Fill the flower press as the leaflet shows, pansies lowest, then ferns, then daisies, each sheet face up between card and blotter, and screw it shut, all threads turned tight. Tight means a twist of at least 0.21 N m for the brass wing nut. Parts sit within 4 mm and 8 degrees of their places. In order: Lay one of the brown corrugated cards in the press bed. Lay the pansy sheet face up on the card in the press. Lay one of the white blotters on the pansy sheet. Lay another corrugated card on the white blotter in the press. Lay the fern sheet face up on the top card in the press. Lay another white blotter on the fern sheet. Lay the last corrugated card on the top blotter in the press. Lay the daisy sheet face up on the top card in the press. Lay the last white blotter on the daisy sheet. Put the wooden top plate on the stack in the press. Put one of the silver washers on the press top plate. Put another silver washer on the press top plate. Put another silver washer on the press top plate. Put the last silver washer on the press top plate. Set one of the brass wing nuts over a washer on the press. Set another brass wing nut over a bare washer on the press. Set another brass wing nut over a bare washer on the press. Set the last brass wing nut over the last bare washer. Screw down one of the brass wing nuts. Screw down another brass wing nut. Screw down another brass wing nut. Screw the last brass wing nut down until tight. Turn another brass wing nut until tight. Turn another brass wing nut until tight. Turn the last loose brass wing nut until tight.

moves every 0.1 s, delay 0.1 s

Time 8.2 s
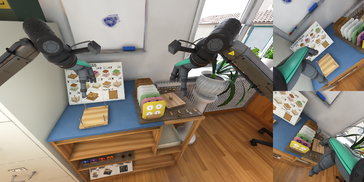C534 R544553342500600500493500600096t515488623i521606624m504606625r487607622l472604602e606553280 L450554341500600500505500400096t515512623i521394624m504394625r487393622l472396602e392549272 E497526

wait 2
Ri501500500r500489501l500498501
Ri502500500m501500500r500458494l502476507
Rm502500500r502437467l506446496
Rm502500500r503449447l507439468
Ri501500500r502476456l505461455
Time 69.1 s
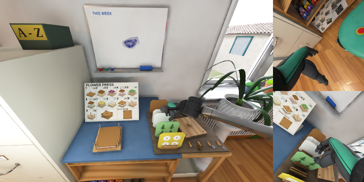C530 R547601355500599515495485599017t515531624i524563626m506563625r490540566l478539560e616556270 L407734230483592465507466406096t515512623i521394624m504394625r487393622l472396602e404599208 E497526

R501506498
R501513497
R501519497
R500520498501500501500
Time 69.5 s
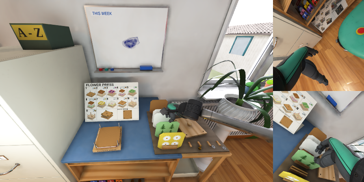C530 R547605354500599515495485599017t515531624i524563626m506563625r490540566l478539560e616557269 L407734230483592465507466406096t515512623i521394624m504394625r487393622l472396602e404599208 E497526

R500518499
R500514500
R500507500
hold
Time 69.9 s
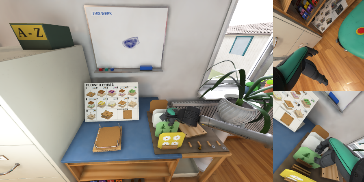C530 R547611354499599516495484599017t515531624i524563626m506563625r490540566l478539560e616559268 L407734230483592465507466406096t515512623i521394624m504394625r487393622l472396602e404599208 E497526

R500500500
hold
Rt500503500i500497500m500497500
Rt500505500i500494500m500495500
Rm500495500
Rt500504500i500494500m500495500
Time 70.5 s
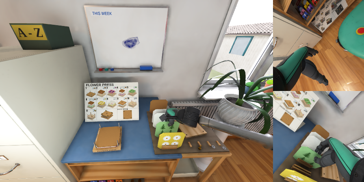C530 R547612354499599516495484599012t515533624i524560626m506561626r490540566l478539560e616559268 L407734230483592465507466406096t515512623i521394624m504394625r487393622l472396602e404598208 E497526

Rt500504500i500494500m500495500
Rt500504500i500494500m500495500
Rt500504500m500494500
Rt500502499i499497499m500499499
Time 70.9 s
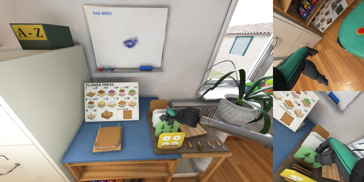C530 R547612354499599516495484599002t515538625i524554626m506554626r490540566l478539560e616559268 L407734230483592465507466406096t515512623i521394624m504394625r487393622l472396602e404599208 E497526

Rt501508497i499495498m500497498r500500498l501500498
Rt502514495i498493497m500496497r500500497
Rt502515495m500495497l501500497
Ri498492497m499494497r500500497l501500497
Rr500500497
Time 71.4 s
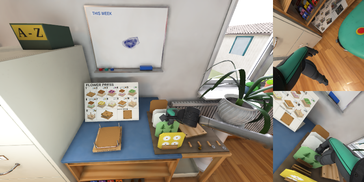C530 R547612354499599516495484599000t515539624i524553626m506553625r490540563l479539557e616559268 L407734230483592465507466406096t515512623i521394624m504394625r487393622l472396602e404599208 E497526

Rr500500497l501500498
R500498500m500494497r500500497l500500498
R500488500
R500475500r500501497l500500498
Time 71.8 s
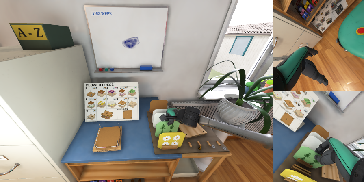C530 R547611354499599516495484599000t515539624i524552626m506553625r490540560l479539554e616559268 L407734230483592465507466406096t515512623i521394624m504394625r487393622l472396602e404599208 E497526

R500464500
R500457500
R499450500r499501499l500501499
R499445501499501500500
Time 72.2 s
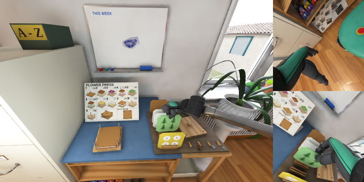C530 R547596354499599516495484599000t515539624i524552626m506553625r491540558l479539553e617555269 L406734230483592465507466406096t515512623i521394624m504394625r487393622l472396602e404599208 E497526

R497443501
R493446500498502501500r500501499l500501499
R478461500495506505500
R463478501491510508500
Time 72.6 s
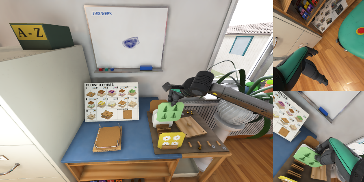C530 R545574354498599515498485599000t515539624i524552626m506553625r490542557l478541552e615550273 L406734230483592465507466406096t515512623i521394624m504394625r487393622l472396602e404599208 E497526

R455494502489512509500r500502499l500501499
R454502502489513509500
R457506501489514509500
R460506500489514509500
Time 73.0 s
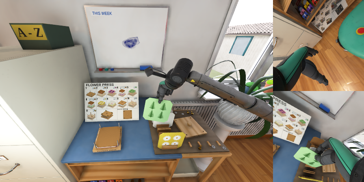C530 R527572354487599501516501599000t515539624i524552626m506553625r490543556l478542551e603551286 L407734229483592465507466406096t515512623i521394624m504394625r487393622l472396602e404598208 E497526

R463507500489514509500
R464509500490513510500
R466511501490513510500
R469512501489513510500
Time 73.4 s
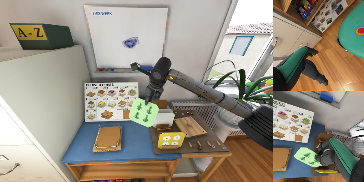C530 R511575354473596490533519593000t515539624i524552626m506553625r490543556l478542551e589553296 L407734230483592465507466406096t515512623i521394624m504394625r487393622l472396602e404599208 E497526

R471512501489513509500
R473513500489513509500
R476515500489514509500
R478516500489514510500
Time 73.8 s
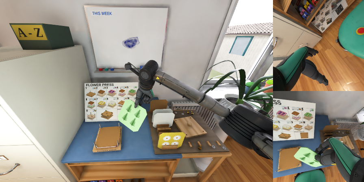C530 R499580354458589481545538581000t515539624i524552626m506553625r490543556l478542551e578555300 L407734230483592465507466406096t515512623i521394624m504394625r487393622l472396602e404598208 E497526

R480517500490514510500
R482518500490513510500
R484519500490513509500
R485520499489513509500
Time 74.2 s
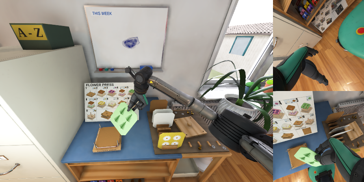C530 R490587354442579478553556564000t515539624i524552626m506553625r490543556l478542551e572560300 L407734230483592465507466406096t515512623i521394624m504394625r487393622l472396602e404598208 E497526

R486520499489514509500
R487521499489514510500
R488521500490514510500e492519494
R488521499490513510500
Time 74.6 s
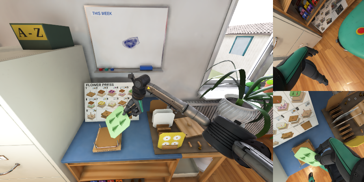C530 R484595353429567479555572543000t515539624i524552626m506553625r490543556l478542551e568566299 L407734230483592465507466406096t515512623i521394624m504394625r487393622l472396602e404599208 E497526

R487521498489513510500
R487522499489513509500
R487522499489513509500
R488522499490513509500
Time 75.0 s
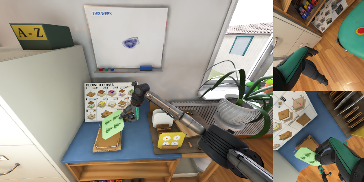C530 R478603353417554484550584521000t515539624i524552626m506553625r490543556l478542551e565573297 L407734230483592465507466406096t515512623i521394624m504394625r487393622l472396602e404599208 E497526

R490524499492511508500
R493524499494508506500
R497516499
R499506499
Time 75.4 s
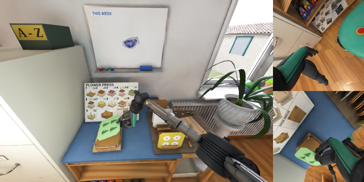C530 R474612353411544491543590505000t515539624i524552626m506553625r490543556l478542551e563579294 L407734230483592465507466406096t515512623i521394624m504394625r487393622l472396602e404599208 E497526

R500500500
hold
hold
R498510500498502500500
R495520499497503499500
